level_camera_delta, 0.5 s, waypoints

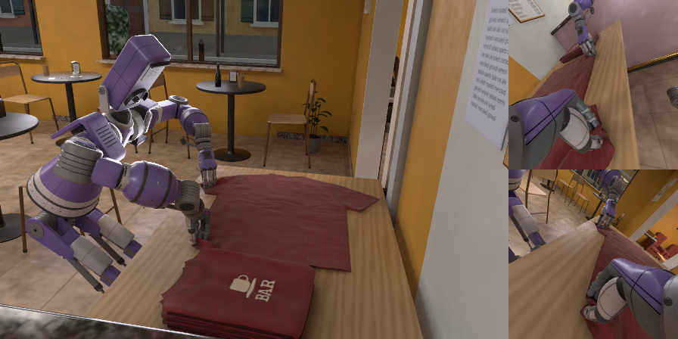R -165 682 1140, 0 100 0, 19 0 98, 20, tips 14 27 125, 21 60 125, 4 64 125, -12 56 122. L -182 682 1566, 0 100 -1, -36 1 93, 16, tips 15 -29 125, 21 -60 126, 4 -61 126, -12 -56 122. Base. Camera 698, 1 36 93, 100 -3 0

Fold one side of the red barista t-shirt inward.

R500503503500500500480t500512500i500491500m500491500r500492500 L500502501500500500485t500490500i500512499m500510499r500509500 B500500500
